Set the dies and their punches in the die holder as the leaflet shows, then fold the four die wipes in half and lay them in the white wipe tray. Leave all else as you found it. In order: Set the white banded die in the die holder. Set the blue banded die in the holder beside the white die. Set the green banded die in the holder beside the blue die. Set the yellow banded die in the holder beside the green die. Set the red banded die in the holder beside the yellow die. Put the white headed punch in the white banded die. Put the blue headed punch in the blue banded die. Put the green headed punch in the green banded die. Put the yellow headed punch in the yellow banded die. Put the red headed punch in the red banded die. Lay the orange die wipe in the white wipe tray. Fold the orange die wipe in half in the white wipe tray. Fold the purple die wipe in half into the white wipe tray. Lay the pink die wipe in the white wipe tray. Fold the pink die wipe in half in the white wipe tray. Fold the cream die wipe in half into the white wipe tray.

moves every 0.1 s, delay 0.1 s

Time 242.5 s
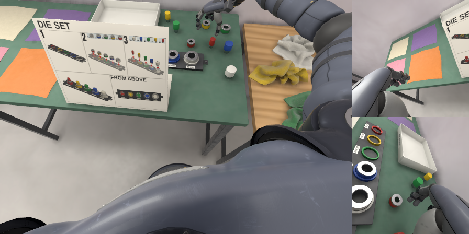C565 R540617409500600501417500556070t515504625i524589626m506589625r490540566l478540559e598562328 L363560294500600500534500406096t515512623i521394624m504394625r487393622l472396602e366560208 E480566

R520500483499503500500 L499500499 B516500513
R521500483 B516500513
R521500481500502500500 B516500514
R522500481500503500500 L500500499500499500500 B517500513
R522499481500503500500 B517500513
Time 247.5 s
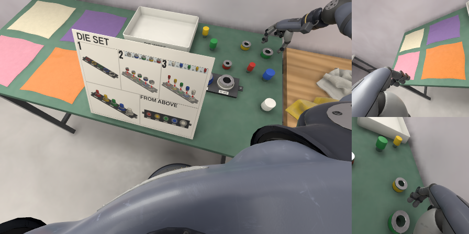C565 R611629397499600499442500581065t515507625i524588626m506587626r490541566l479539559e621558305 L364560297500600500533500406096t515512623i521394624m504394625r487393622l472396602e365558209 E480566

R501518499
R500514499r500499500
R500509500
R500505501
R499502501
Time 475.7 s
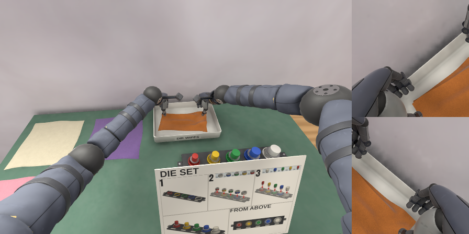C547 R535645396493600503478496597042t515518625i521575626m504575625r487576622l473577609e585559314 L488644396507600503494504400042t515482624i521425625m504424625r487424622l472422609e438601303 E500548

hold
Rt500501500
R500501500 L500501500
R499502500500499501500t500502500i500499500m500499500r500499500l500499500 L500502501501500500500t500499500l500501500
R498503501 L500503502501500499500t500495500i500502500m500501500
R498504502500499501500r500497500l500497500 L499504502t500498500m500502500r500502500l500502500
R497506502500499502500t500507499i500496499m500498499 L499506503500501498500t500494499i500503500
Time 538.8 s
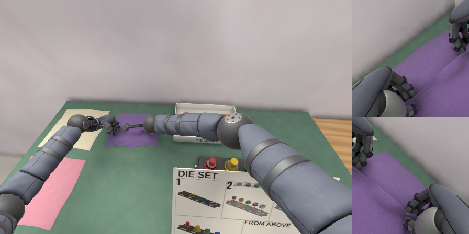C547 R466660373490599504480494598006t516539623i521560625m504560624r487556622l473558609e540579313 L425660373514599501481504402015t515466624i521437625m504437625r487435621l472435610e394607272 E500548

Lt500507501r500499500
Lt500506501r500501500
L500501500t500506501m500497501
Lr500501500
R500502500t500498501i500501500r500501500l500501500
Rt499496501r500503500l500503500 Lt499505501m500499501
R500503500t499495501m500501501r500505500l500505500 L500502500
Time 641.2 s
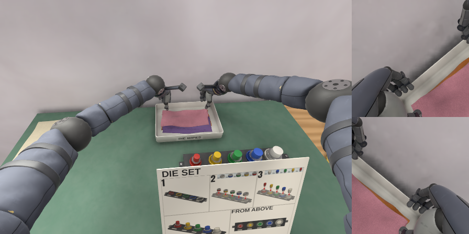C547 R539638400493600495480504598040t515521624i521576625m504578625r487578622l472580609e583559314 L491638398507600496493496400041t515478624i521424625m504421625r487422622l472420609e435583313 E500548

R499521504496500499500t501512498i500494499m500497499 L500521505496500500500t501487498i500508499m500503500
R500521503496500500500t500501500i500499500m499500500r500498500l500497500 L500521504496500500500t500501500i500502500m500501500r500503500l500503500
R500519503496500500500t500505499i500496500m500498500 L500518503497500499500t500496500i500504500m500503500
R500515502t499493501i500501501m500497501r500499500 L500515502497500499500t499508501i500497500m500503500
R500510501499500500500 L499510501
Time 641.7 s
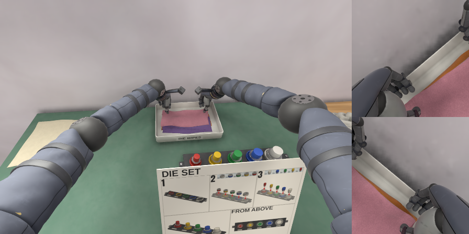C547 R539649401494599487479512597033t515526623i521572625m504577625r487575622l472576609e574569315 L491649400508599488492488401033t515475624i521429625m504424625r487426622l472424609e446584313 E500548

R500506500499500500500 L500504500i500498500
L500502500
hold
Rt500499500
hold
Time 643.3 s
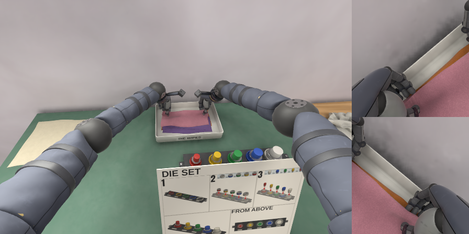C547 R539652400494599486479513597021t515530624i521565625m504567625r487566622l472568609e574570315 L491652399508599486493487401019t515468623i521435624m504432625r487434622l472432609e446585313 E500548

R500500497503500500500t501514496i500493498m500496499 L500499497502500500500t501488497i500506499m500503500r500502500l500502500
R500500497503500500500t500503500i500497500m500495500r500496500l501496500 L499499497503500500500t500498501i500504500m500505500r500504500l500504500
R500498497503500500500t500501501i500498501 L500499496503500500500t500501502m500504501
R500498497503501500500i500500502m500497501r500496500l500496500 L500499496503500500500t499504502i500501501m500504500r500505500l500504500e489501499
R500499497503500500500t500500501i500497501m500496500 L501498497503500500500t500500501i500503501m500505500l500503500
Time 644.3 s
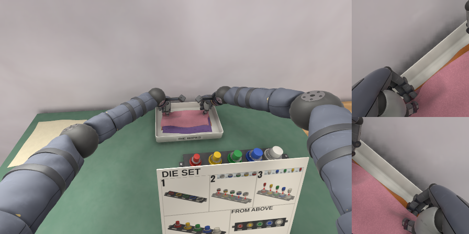C547 R539651398493600498480501598000t516541623i521555625m504556624r487555622l472557609e582563314 L492650396507600498493499400001t515459623i521445625m504443624r487445622l472443609e435588311 E500548

R500499499501500500500 Lt500502502i500503501m500503501r500506499l500505500
L500500499501500500500t500505501i500498500m500504501r500506500l500505500
R500499499501500500500i504480491 Lm500505500
Rt507531483i504479491r500499500l500499500 Lm500506500l501504500
R500500500m501491497 L500499500m500506500
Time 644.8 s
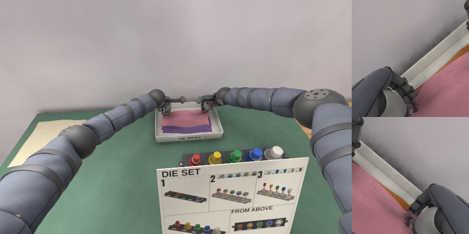C547 R539650397493600500480499598000t513543622i516556625m503555624r487552622l472553609e583562314 L492650396507600500493500400002t515464624i521443625m504449626r487453622l472450609e435588310 E500548

Rt507531482 Lt501489496i500505498m500502498r500499500l501500500
R500500500t506531482i503478490r500499500l500499500 Lt503474490i499513495m501505496l500499500
Rt506531482m502491496 Lt505463481i499519492m501508494
Rt505531482i502477490r500499500 Lt504465481i499518492
Rm501492496r500499500l500499500
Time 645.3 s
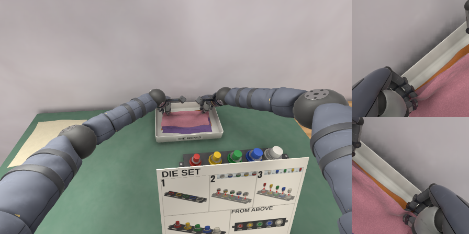C547 R539650398493600500480499598000t519545622i523557626m505552624r487550622l472552609e583562314 L492650396507600500493500400000t517457623i523445625m503450625r487452622l472450609e435588311 E500548

Li497519491r500501500l500501500
Rt502531482 Lm502511494
Ri498476489
R500499500
R500498500501500500500 L500498499501500500500i502521491m503510495
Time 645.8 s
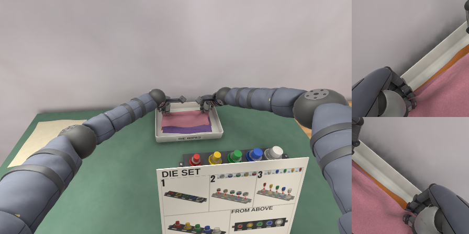C547 R539650398493600499480499598000t518545622i521557626m504551624r487549622l472551609e583562314 L492650396507600500493500400000t514457623i517444625m502450625r487453622l472451609e435588311 E500548

R500496499502500500500 L500496499503500500500
R500495499504500500500r500499500 L500495500504500500500t505468482
R500492500505500501500e510500497 L500493500505500500500m503510495
R500490500506500501500 L500491500506500500500t503467481
R501490499507500501500 L499490499507500501500
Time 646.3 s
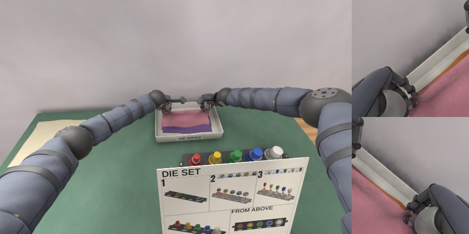C547 R540646398493599507480492598000t518545622i521557626m504551624r487549622l472551609e587561313 L491646396507599508493508401000t517456623i523445625m502451625r487453622l472451609e431589310 E500548

R499489499508500501500 L500489499508500501500
R499491498507500501500 L500490499507500501500
R500492499506500501500 L500492499506501500500
R500495500504500500500 L500495499504500500500i496521490
R500497500502500500500 L500497500502500500500m503510494
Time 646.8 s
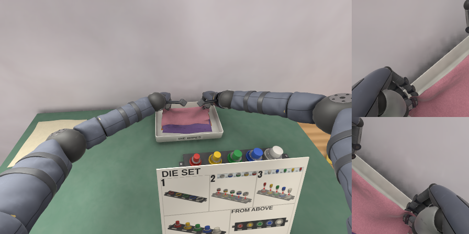C547 R539642398492598519480480596000t518545622i521557626m504551624r487549622l472551609e593563310 L491641396506598520493520402000t517456623i523445625m502451625r487453622l472451609e427590308 E500548

L500499500501500500500
Lm502511494
R500500499
hold
hold
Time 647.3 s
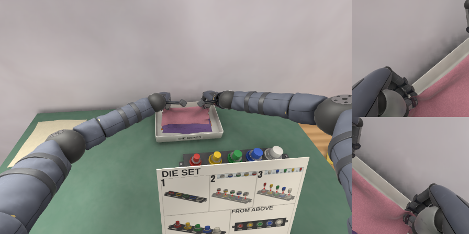C547 R539641398491598519480479596000t518545622i521557626m504551624r487549622l472551609e594563309 L491641396506598521493521403000t517455622i521444626m502451625r487453622l472451609e427590308 E500548

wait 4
R500500501501500500500
R500501502 L500500502501500500500
R500503503 L500501504
R499504504501500500500 L500502505501500500500
R500505506502500500500 L500503506502500500500
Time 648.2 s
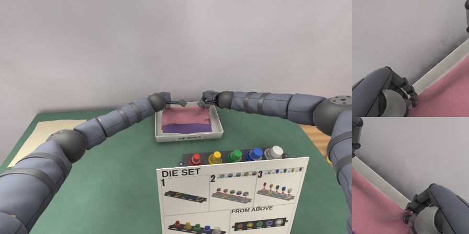C547 R539642399491598520480478595000t518545622i521557626m504551624r487549622l472551609e593564310 L491642398506597521493522403000t517455622i521444626m502451625r487453622l472451609e428590308 E500548

R499505507502500500500 L499504507
R500504507502500500500 L500503507502501500500e504497502
R500504505 L500502506
R500503503501500500500 L500502503501500500500
R499501502 L500501502
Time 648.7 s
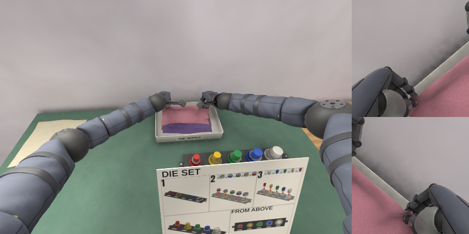C547 R539645402491597523480476595000t518545622i521557626m504551624r487549622l472551609e590568310 L491644401506597524492525403000t517455622i521444626m502451625r487453622l472451609e430590309 E500548

R500500501501500500500
R500500500
hold
hold
R500500501499500500500 L499501500
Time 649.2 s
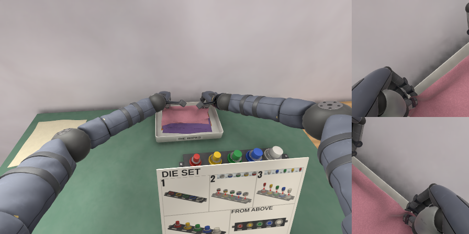C547 R539645403491597524480475595000t518545622i521557626m504551624r487549622l472551609e590568310 L491644402506597525492525403000t517455622i521444626m502451625r487453622l472451609e430590309 E500548

R499502502498500500500 L499502501498500500500
R499504503496500499500 L499504503496500500500
R500504505494500499500 L499504505495500500500
R500504507493500499500 L499505506493500500500
R500504508492501499500 L499506507491500500500
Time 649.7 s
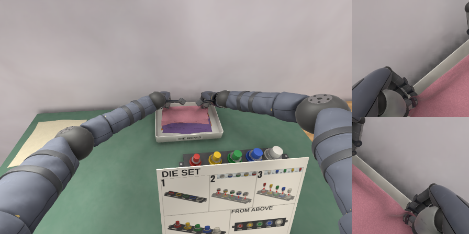C547 R539648405492599515479483596000t518545622i521557626m504551624r487549622l472551609e582564314 L491646403506598516492517402000t517455622i521444626m502451625r487453622l472451609e434588311 E500548

R499504508490501499500 L499508505490500499500
R499505506487500499500 L499508504488499499500
R499507500486500499500 L500508501487499499500
R500507494489500500500 L501506496489500499500
R500504491492499500500 L501503492492501500500
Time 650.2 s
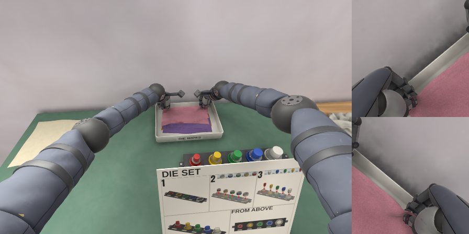C547 R539651405493600494480505598000t518546622i521557626m504551624r487549622l472551609e572569315 L491651403507600495493495400000t517455622i521444626m502451625r487453622l472451609e446584313 E500548

R500501489495499499500 L500500489495500500500
R500499489497500499500 L500499489497500500500
R501499489497501500500 L500501489497500500500
R501500489497500500500 L501500490497500500500
R502500490497500500500 L501500492497500500500
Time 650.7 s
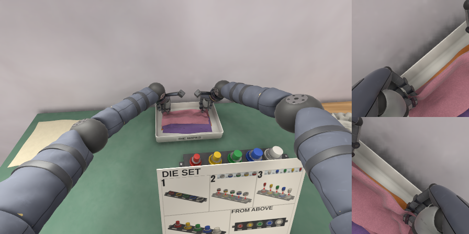C547 R539651399494599486480512597000t518546622i521557626m504551624r487549622l472551609e576567315 L491651398507599488493488401000t517455622i521444626m502451625r487453622l472451609e442585313 E500548

R501500493498500500500 L500500494
R500500496 L501500496499500499500
R500500498 L500500498
R500499499 L500500499499500500500
hold
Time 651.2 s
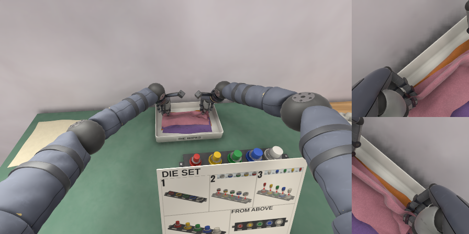C547 R539651397494599485480514597000t518546622i521557626m504551624r487549622l472551609e577565315 L491651396508599485493486401000t517455622i521444626m502451625r487453622l472451609e441586312 E500548

hold
hold
R500500499 L500500499
R500501497 L500500498
R500501496 L500500497
R501501494499500500500 L500500495
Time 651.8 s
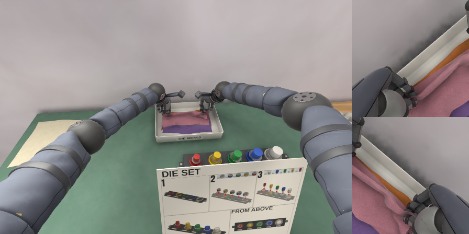C547 R539651396494599484480514597000t518546622i521557626m504551624r487549622l472551609e578565315 L491651395508599485493486401000t517455622i521444626m502451625r487453622l472451609e441586312 E500548

R500501492 L500501493
R500502491 L500501492
R500502490e506491500 L501500492e491501499
R501502490 L501500492e491500499
R501501491 L501500493
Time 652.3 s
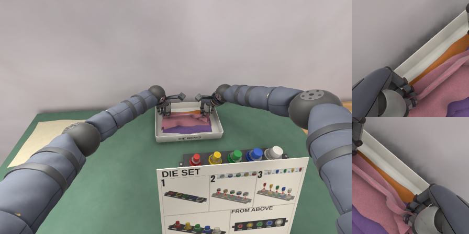C547 R540652391494598484480515597000t518546622i521557626m504551624r487549622l472551609e582561315 L492651391508599485493486401000t517455622i521444626m502451625r487453622l472451609e436587312 E500548

R501501493 L501501495
R501501495 L500500497
L500500498
R500500499
hold
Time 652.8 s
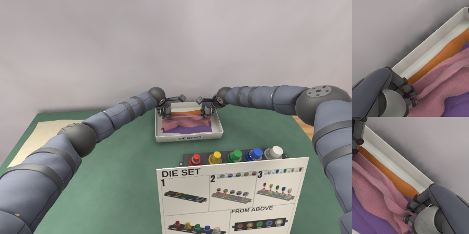C547 R540653389494598484479515597000t518546622i521557626m504551624r487549622l472551609e583560314 L492651389508599485493486401000t517455622i521444626m502451625r487453622l472451609e435587311 E500548

hold
R500498499 L500498499
R500496499501500500500e504499499 L500495499501500500500
R500491500502500500500e507497498 L500491499502500500500
R500487500503500500500e509493497 L501488498503500500500
R500482499504500501500e511488497 L501484497504500500500
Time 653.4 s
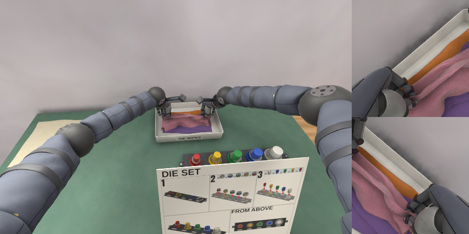C547 R540650389494599486479513597000t518546622i521557626m504551624r487549622l472551609e586558313 L492649389508599487493488401000t517455622i521444626m502451625r487453622l472451609e432587311 E500548

R501479498504500501500e513487496 L501480496504500500500
R501478497504500500500e516492494 L501479495504500500500
R500478497504500500500e514490494 L500479494503500500500
R501479496503500500500 L501479494503500500500
R500478496503500501500 L501479494503500500500
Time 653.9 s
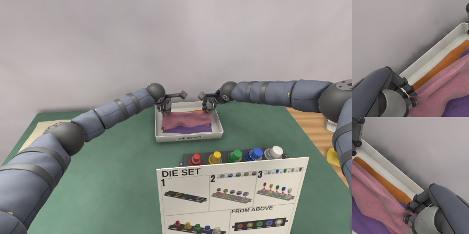C547 R540639388493600494480505598000t518546622i521557626m504551624r487549622l472551609e593552311 L492638387508600495493495400000t517455622i521444626m502452625r487453622l472451609e426585311 E500548

R500480494 L500481492
R501478494502500500500 L500479492502500500500
R500479493502500500500 L501479492502500500500
R500479492502500500500 L501480491502500500500
R501480491502500500500e509485493 L500481489502500501500
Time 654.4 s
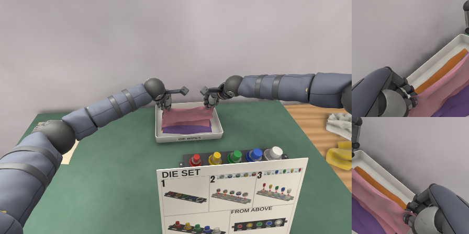C547 R540628385493600498480501598000t518546622i521557626m504551624r487549622l472551609e599546307 L493627383508600499493500400000t517455622i521444626m502452625r487453622l472451609e421582310 E500548

R501480490502500500500 L501481488502500501500e491494501
R500481488502500500500 L501482487502500500500e491492501
R501483488 L501483487
R501487489501500501500 L501487487501501500500
R501490491 L501489490
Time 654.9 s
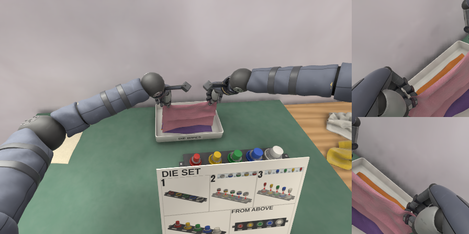C547 R541616379493600502480497598000t518546622i521557626m504551624r487549622l472551609e605539303 L493616376507600503493503400000t517455622i521444626m502452625r487453622l472451609e417578311 E500548

R500493494501500500500 L501493494
R500496497 L500496497500500500500
L500498499
R500499499
hold
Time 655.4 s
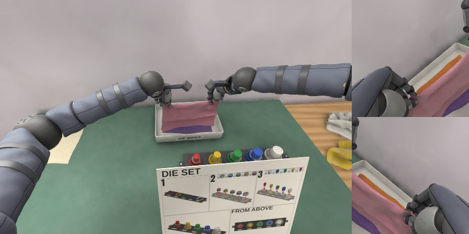C547 R541614377493600503480495598000t518546622i521557626m504551624r487549622l472551609e606538301 L493614373507600504493504400000t517455622i521444626m502452625r487453622l472451609e416578310 E500548

L500500499
hold
hold
hold
hold
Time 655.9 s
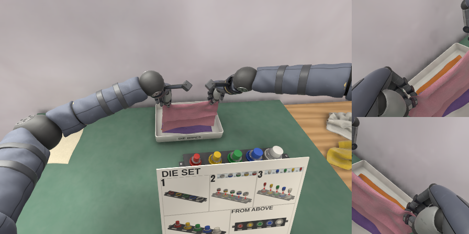C547 R541614377493600503480496598000t518546622i521557626m504551624r487549622l472551609e606538301 L493614373507600504493504400000t517455622i521444626m502452625r487453622l472451609e416578310 E500548

hold
hold
hold
hold
hold
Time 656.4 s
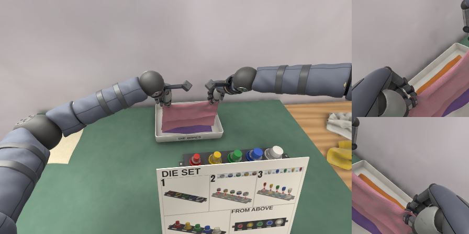C547 R541614377493600503480496598000t518546622i521557626m504551624r487549622l472551609e606538301 L493614373507600504493504400000t517455622i521444626m502452625r487453622l472451609e416578310 E500548

hold
hold
R500500500
hold
hold
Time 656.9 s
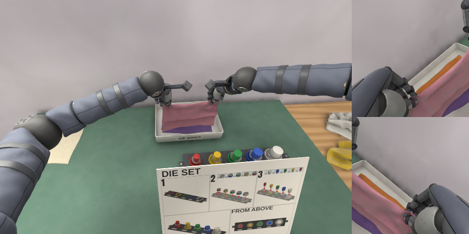C547 R541614377493600503480496598000t518546622i521557626m504551624r487549622l472551609e606538301 L493614373507600504493504400000t517455622i521444626m502452625r487453622l472451609e416578310 E500548

hold
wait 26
R500499499 L500498499
R500497497 L500497497
R500495494 L500494494
R500493491 L501492491501500501500
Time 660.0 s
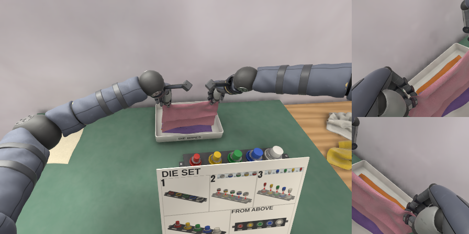C547 R541613375493600503480496598000t518546622i521557626m504551624r487549622l472551609e607537300 L493612372507600504492504400000t517455622i521444626m502452625r487453622l472451609e415578310 E500548

R501492488 L501490488
R502492485 L501490485
R502494482 L501493483
R501497480e508496492 L502496482
R501500480 L502499481
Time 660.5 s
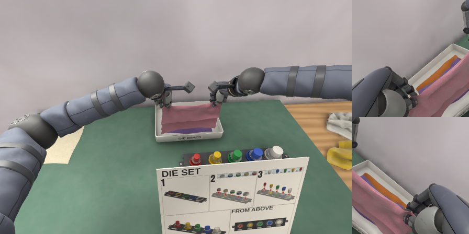C547 R542610367493600503480495598000t518546622i521557626m504551624r487549622l472551609e612535296 L494608364507600505493505400000t517455622i521444626m502452625r487453622l472451609e414577310 E500548

R501502480 L501501481
R501505480 L501503482
R502507482 L502506484
R501512487 L501512488
R501517493 L500516493
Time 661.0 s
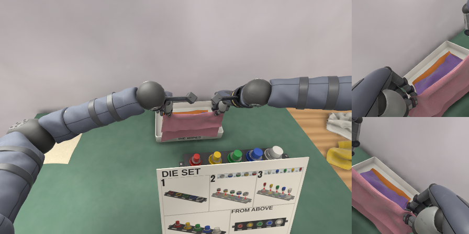C547 R542613357492600503480495598000t518546622i521557626m504551624r487549622l472551609e616538293 L495611355507600505493505400000t517455622i521444626m502452625r487453622l472451609e412580308 E500548

R500520497 L500519497e499505497
R499520500 L500520500
R499517505e494505507 L500517505
R499513511e491503509 L499513510
R499508516 L498508515
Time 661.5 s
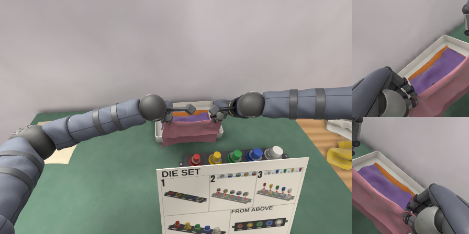C547 R542623359493600503480496598000t518546622i521557626m504551624r487549622l472551609e614542295 L494621356506600504493505400000t517455622i521444626m502452625r487453622l472451609e412584306 E500548

R498505518 L498505517
R499505519500500500500 L499504518
R499507518 L499506518
R499507514 L499507514
R499506510 L499507510
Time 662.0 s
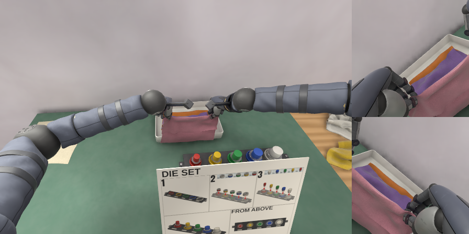C547 R541626368493600502480496598000t518546622i521557626m504551624r487549622l472551609e609544300 L494624366506600504492504400000t517455622i521444626m502452625r487453622l472451609e414584307 E500548

R500505506 L499505506
R499503503 L500503504
R499501501
L500500500
hold
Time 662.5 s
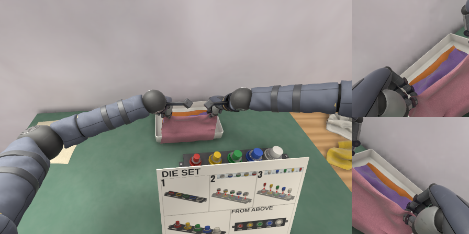C547 R541628370493600503480496598000t518546622i521557626m504551624r487549622l472551609e608545301 L494626368506600504492505400000t517455622i521444626m502452625r487453622l472451609e415584307 E500548

hold
hold
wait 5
R500500501 L500501501
R500501503 L500501503
R500503505 L499502505
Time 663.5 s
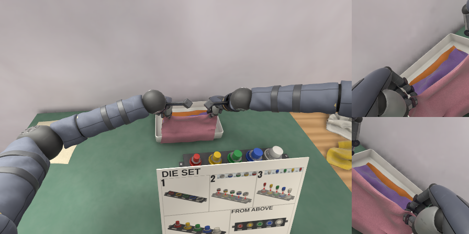C547 R541628371493600503480496598000t518546622i521557626m504551624r487549622l472551609e608546301 L494626368507600504492505400000t517455622i521444626m502452625r487453622l472451609e415585307 E500548

R500504508 L499503508
R499504511 L499505511
R499505513 L499506514500499500500
R499507513e490501507 L499507514
R499508513 L499507514
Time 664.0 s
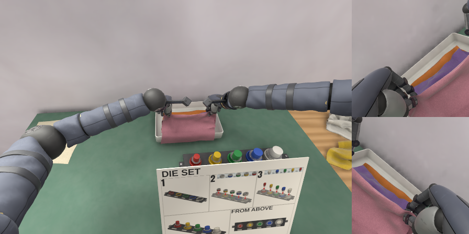C547 R541631376493600503480496598000t518546622i521557626m504551624r487549622l472551609e604547304 L493629374506600504493504400000t517455622i521444626m502452625r487453622l472451609e417585308 E500548

R499507512 L498508513
R499509510 L498509512
R499509509 L499511511
R500510509 L500511510e505499502
R500509508 L499509508500500500500
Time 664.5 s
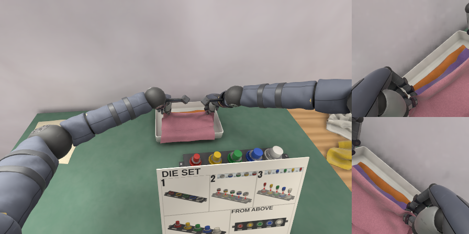C547 R541635382493600503480496598000t518546622i521557626m504551624r487549622l472551609e599550308 L493634381506600504493504400000t517455622i521444626m502452625r487453622l472451609e421585309 E500548

R500507506 L499507507
R499504503 L500506504
R499502501 L500503502
R500501501
hold
